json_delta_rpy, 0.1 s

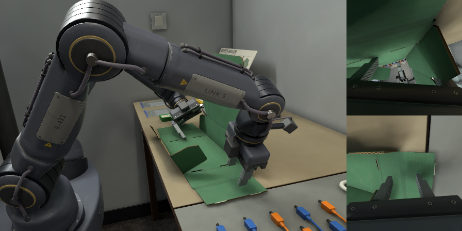R 515 -234 842, 0 43 -90, -1 -90 -43, 50. L 539 103 838, 18 -88 -44, 93 0 37, 110. Base. Camera 233 -767 1173, 23 93 -29, 96 -27 -8

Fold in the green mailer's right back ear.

{"right": {"position": {"x": 23.2, "y": -5.0, "z": 0.3}, "rotation": {"roll": 4.0, "pitch": -0.2, "yaw": 0.0}}, "left": {"position": {"x": -0.2, "y": -0.3, "z": 0.1}}}
